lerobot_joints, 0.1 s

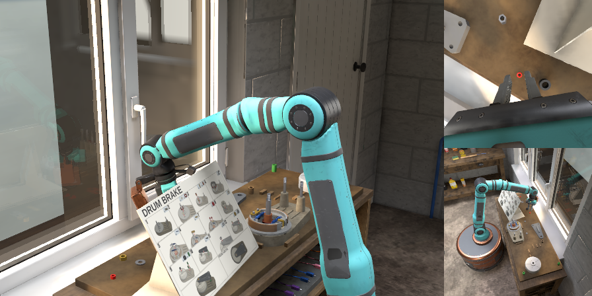R joints -1 11 105 -12 77 -39, 687 -33 800, -21 -21 -96, -70 71 0, 28. Base. Camera -387 1252 1564, 55 -78 -31, -82 -58 1
{"j1.pos": -1.1, "j2.pos": 10.9, "j3.pos": 104.9, "j4.pos": -12.0, "j5.pos": 76.9, "j6.pos": -39.5, "grip.pos": 25, "forward.pos": 0.0, "left.pos": 0.0, "turn_left.pos": 0.0}

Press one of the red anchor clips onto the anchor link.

{"j1.pos": -1.9, "j2.pos": 13.0, "j3.pos": 105.0, "j4.pos": -12.6, "j5.pos": 76.4, "j6.pos": -36.0, "grip.pos": 25, "forward.pos": 0.0, "left.pos": 0.0, "turn_left.pos": 0.0}
